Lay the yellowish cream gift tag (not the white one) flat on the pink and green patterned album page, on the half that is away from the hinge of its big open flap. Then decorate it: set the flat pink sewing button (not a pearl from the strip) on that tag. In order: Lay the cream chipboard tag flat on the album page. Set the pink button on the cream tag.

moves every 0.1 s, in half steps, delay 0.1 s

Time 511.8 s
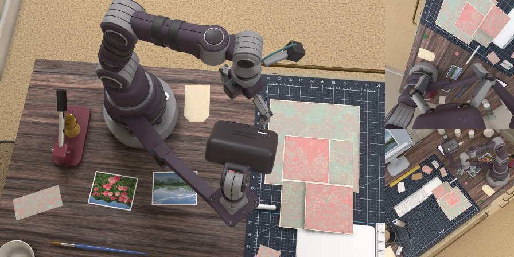C570 R508694332500600500562500422092e463650347

hold
R499504502500504500500
R496508507500512500500
R491518513500522500500
R488524518500532500500
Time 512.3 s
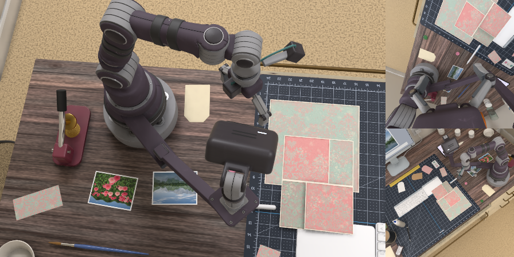C570 R508695332500600500559500419092e463650347

R485532521500540500500
R483534523500546500497
R481536523500548500500
R480536526500548500496
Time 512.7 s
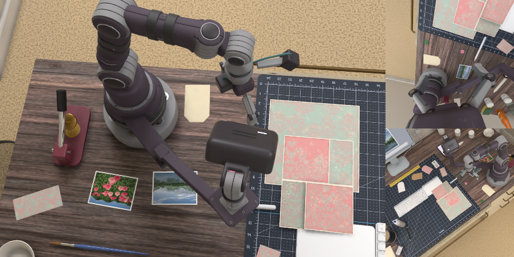C570 R505700336500600500538500408091e460649349

R480536526500548500500
R480538526500548500500
R482536525500548500500
R482536525500548500500
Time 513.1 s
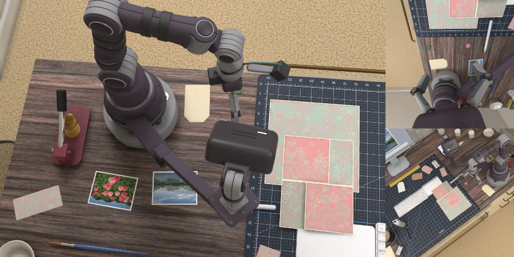C570 R502707340500600500511500401088e457648350

R482536525502548499500
R482538525502548499497
R482536525502548499500
R482536525500548500500
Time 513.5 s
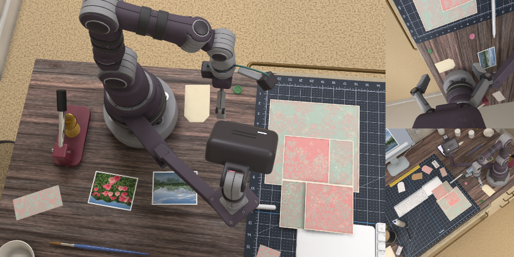C570 R499713345500600500482500402088e455648351

R482536525500548500496
R480538526501548502500
R480536526502548501500
R482536525502548499500
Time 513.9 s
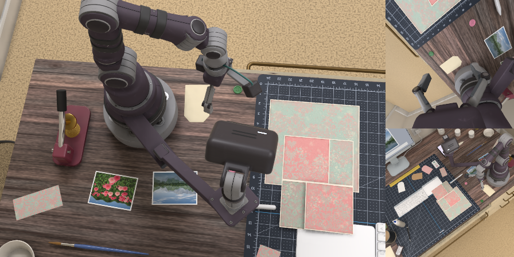C570 R495721350500600500451500413084e455648351

R482536525500548500500
R482536525500548500497
R482536525500548500500
R482536525502548499500
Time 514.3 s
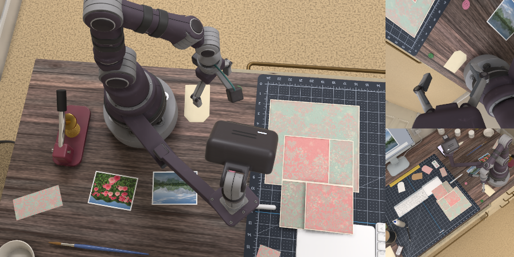C570 R492726353500600500431500427081e456648352

R482538527502548499500
R482536525500548500500
R482538525500548500500
R482538525500548500497
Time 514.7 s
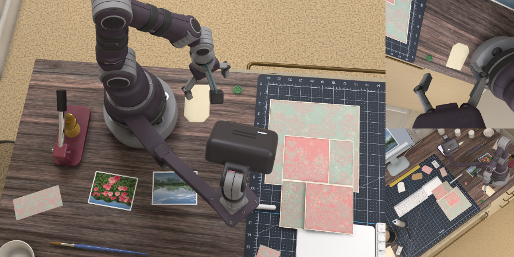C570 R489733358500600500414500450081e459649353

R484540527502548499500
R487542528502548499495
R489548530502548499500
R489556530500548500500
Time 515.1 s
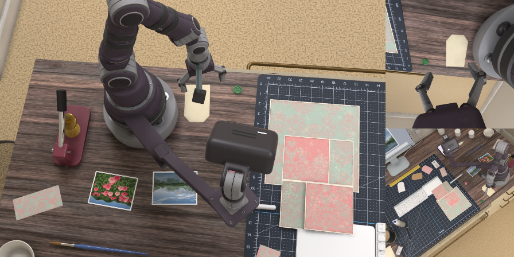C570 R487740362500600500403500476076e464650355

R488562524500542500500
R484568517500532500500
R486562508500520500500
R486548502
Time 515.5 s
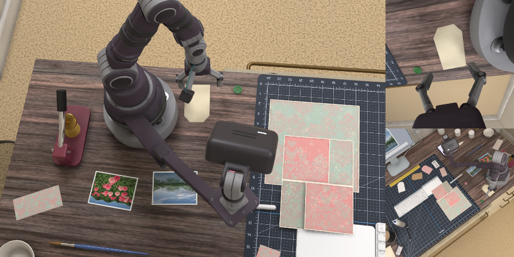C570 R484751366500600500400500500076e475656359

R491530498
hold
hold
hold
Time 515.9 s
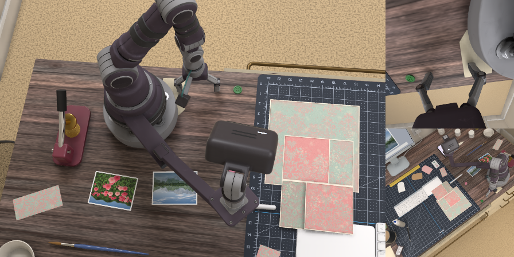C570 R483756366500600500400500502076e481661362

hold
R495496512498502499500
R489494521494502500497
R476490533487502499500
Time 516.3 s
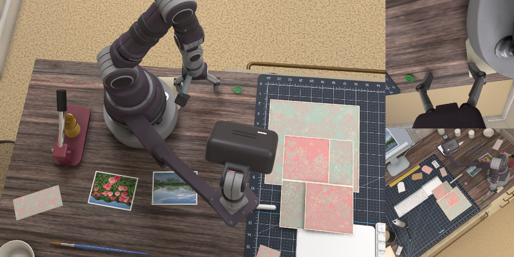C570 R482755368500600498400500503076e480661363

R466490538484502500495
R456492538482504501500
R451496535482504503500
R451500525482504503500
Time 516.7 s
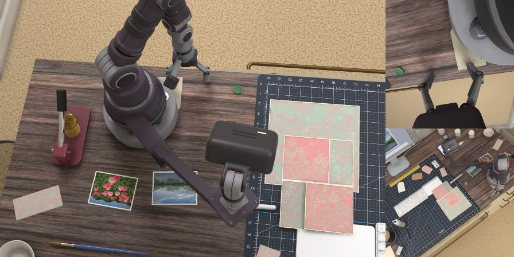C570 R475754374500599488400500505071e475660371

R455502516484502502497
R464504503486502502500
R472506497488502501500
R483506492
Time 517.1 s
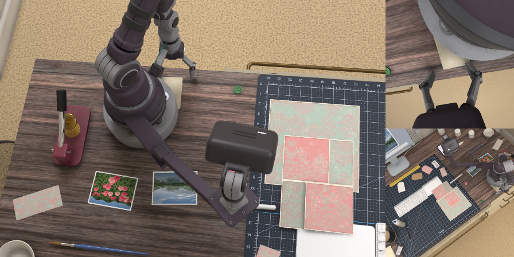C570 R469754375499598480400500506068e473661376

R489506490
hold
hold
hold
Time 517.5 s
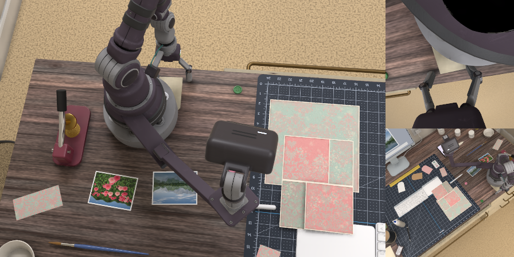C570 R467755374499597478400500506068e473663378

hold
R494500500
R490500501500500500496
R490502501
R494504500500500500490
hold
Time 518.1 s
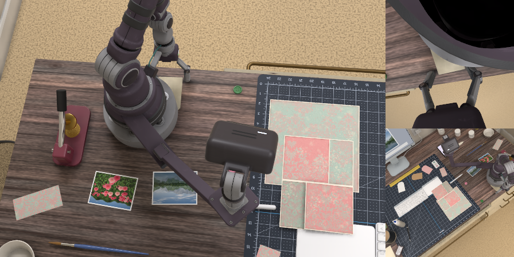C570 R466755374499597478400500506067e472663378

R499504498
hold
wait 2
R503502497
R510502497
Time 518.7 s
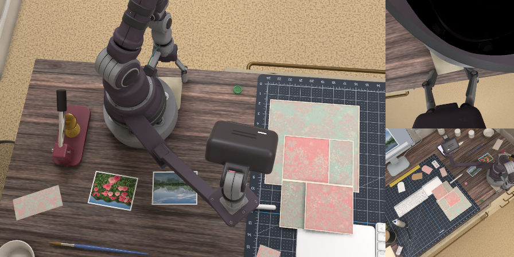C570 R466755374499598478400500506059e472663378

R522502496
R538502496
R556502494
R569502494
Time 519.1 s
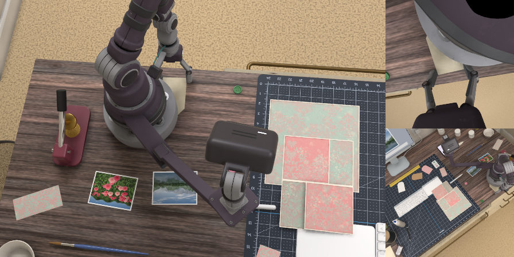C570 R469755373498597478400499506059e473663377

R577502492
R577502492
R568502492
R557502495
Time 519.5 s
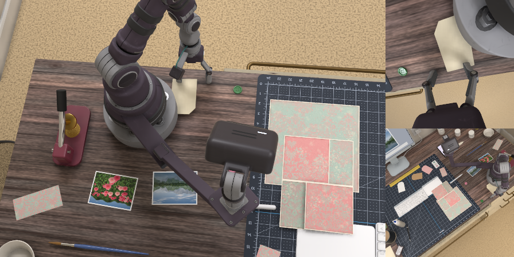C570 R482755373498597478400499506059e477663373

R536502497
hold
hold
hold
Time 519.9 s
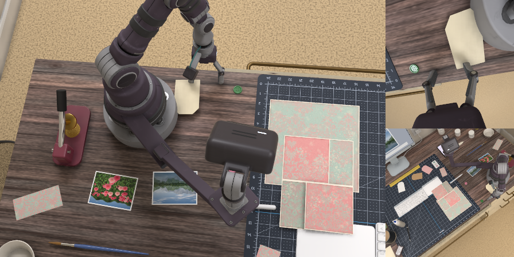C570 R488755372498597478400500506058e479664372

hold
R496494501502500499505
R490488501506498498513
R475486500510498499500
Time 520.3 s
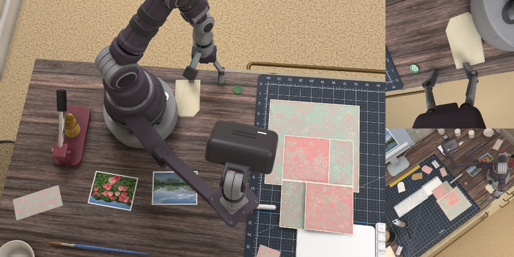C570 R487755372498598479400500506063e479663371

R465490499512498499513
R456500497514498498500
R455508493514496498500
R464514491512496499500
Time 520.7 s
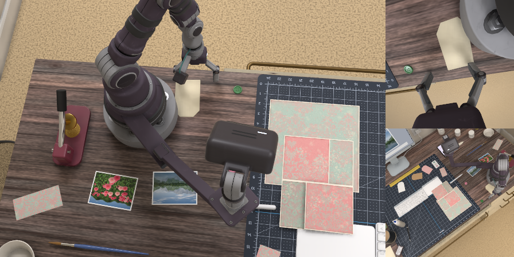C570 R481754372500599486400500505076e477661370

R476516488511496501500
R487512491
hold
hold
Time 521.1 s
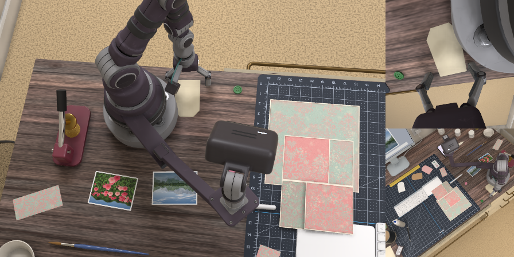C570 R477756370500600491400500503076e478662369

hold
R503504497
R507506494500502500500
R518506491504508499500
R528504489510518497500
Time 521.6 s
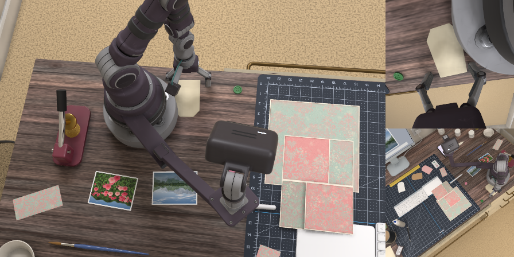C570 R478757370499600491400500503076e479662369

R540502487514528496500
R544502486514536496500
R543502484510536497500
R536500487506534498500
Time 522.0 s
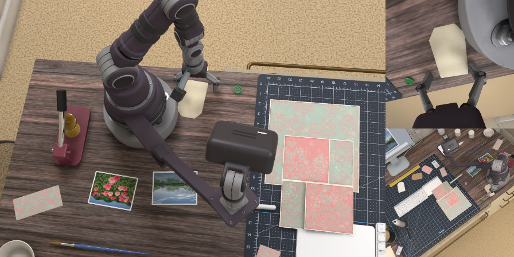C570 R483757368499600498401500517076e482662364

R517496485502530499500
R497492488500526500500
R489492490499518498500
hold
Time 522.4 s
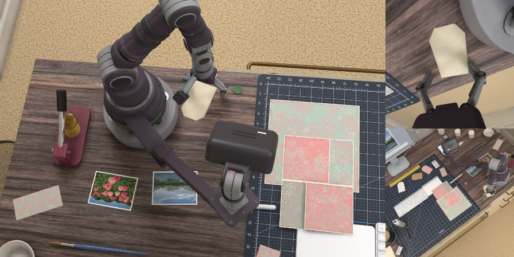C570 R487756365500600500407500536076e482661361

hold
R500500500
hold
hold
R496500501
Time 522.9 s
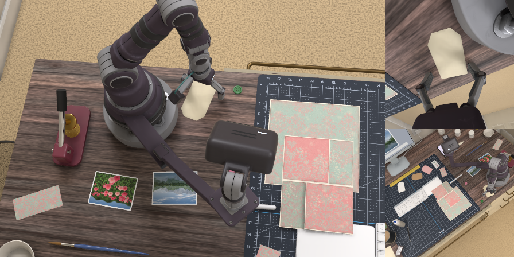C570 R486756365500600500408500539076e482661361

R493500504500500500492
R493500504
R495502503
R498502501
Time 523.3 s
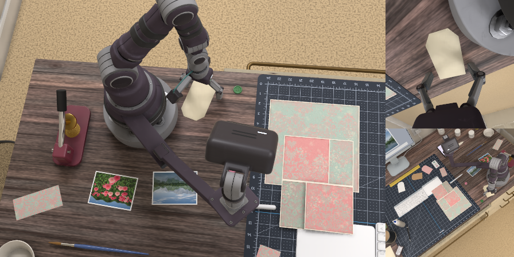C570 R485756365501600500408500539072e482661361

hold
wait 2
R500500500500500500489
hold
hold
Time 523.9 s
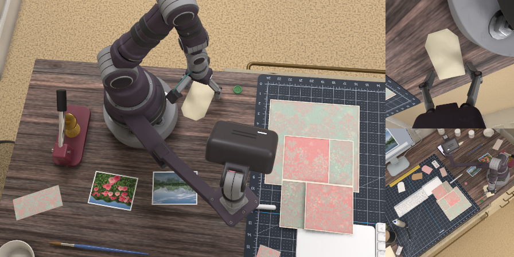C570 R485756365501600500408500539068e482661361

hold
hold
hold
hold
R500504500500500500497
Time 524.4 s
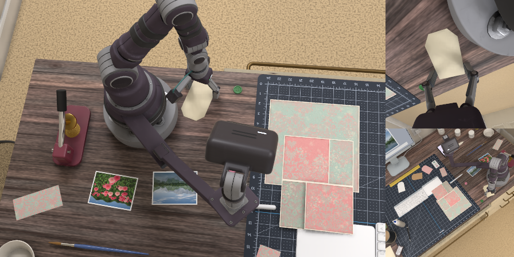C570 R485756365500600500408500539059e481661361

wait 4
R502484499
R504466499500496500500
R513452495500486500500
R522452490500474500500
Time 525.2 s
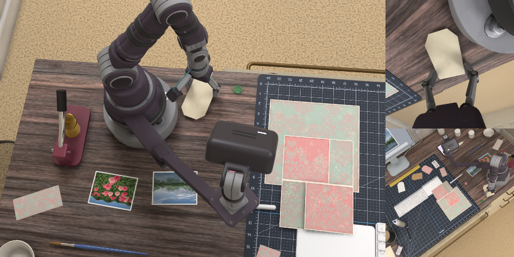C570 R486752365500600500407500538059e479659360

R520466491500476500500
hold
R504494499
hold
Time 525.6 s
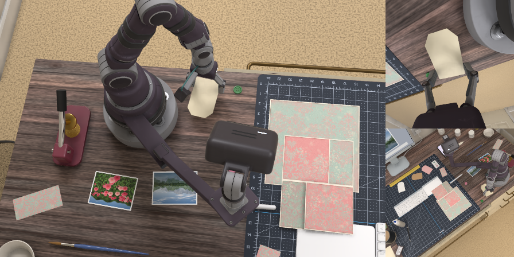C570 R488747364500600501404500527059e474655358

hold
hold
R507500496498494501500
R515500494498484501500
R526500489500472500500
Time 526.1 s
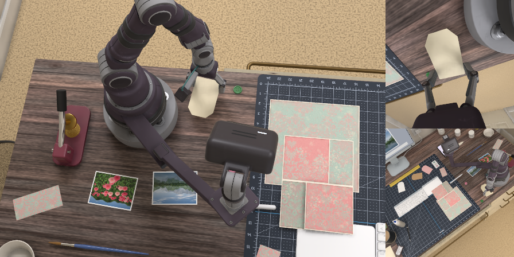C570 R489747364500600500403500526059e474655358

R534498487500464500500
R539498484500458500500
R543498483499454498500
R545498482499452498500
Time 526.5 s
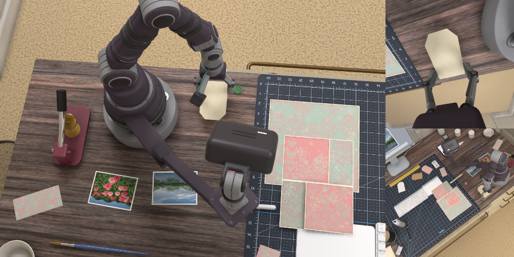C570 R495747362500600500400500504059e476656357

R545498482500450500500
R545498482500450500500
R545498482500450500500
R545498482499450498500
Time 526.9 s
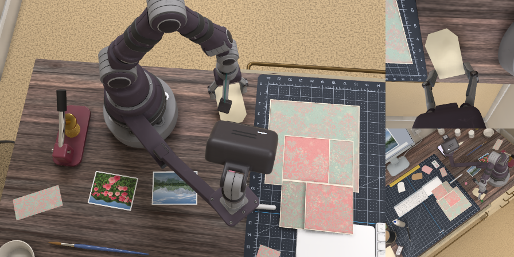C570 R502747359500600500402500478059e479658356

R545498482500450500500
R545498482500452500500
R545498482500452500500
R545498482499452498500
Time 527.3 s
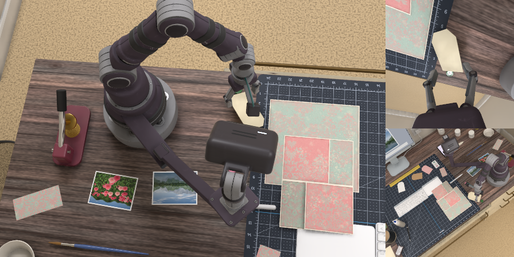C570 R510746356499600500415500447056e482661355

R543498483499452498500
R530498488500466500500
R517500494500482500500
hold
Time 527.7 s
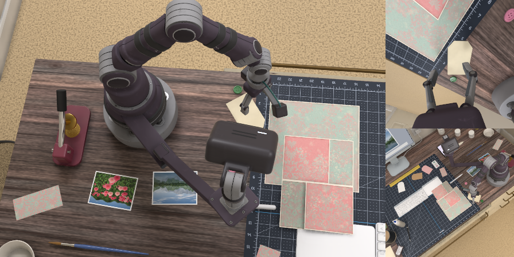C570 R517746353500600500430500429056e485663354

hold
hold
R495504497499508498505
R490510492499518498512
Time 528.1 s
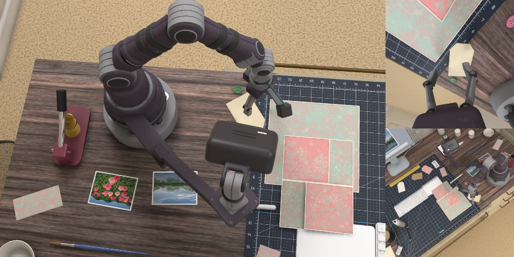C570 R517746353500600500431500427056e485664354

R482518488501530496500
R477524483501536496518
R475528484501540496500
R477532483501536498506
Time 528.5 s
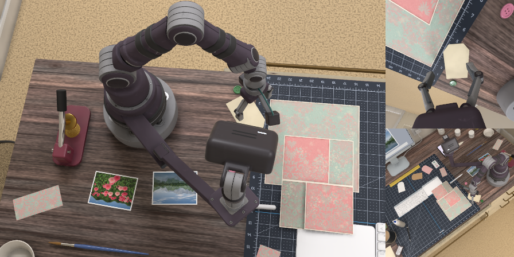C570 R514749351502600500420502440074e485663353

R482534488501528498500
R490532494500516500500
R495522497
hold
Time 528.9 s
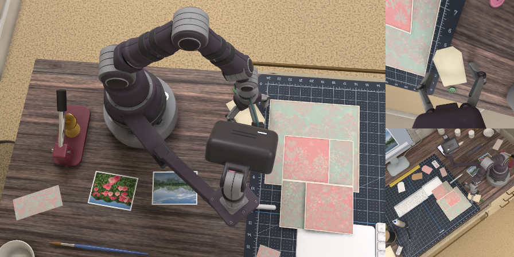C570 R512755349503600500412503453076e487665352

R500504500
hold
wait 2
R500502500500500500492
R500502500500500500480
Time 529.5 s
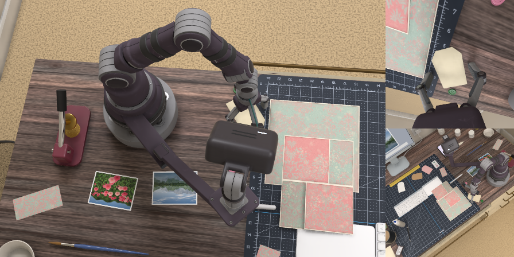C570 R512756349503600500412503453076e488666352

hold
R500502500
hold
hold
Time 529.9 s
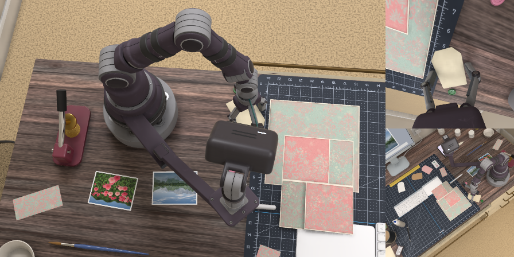C570 R512756349503600500412503453061e488666352

hold
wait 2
R500486500
R502468499501498502500
R514454498499486504500
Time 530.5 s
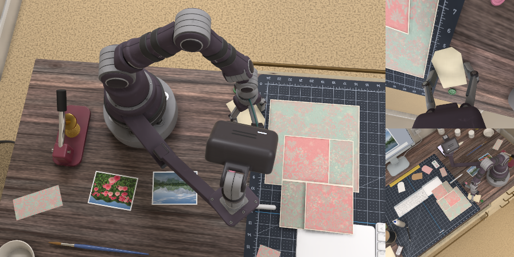C570 R512755349503600500412503453059e487666352

R526456497500476506500
R524470498499478504500
hold
hold
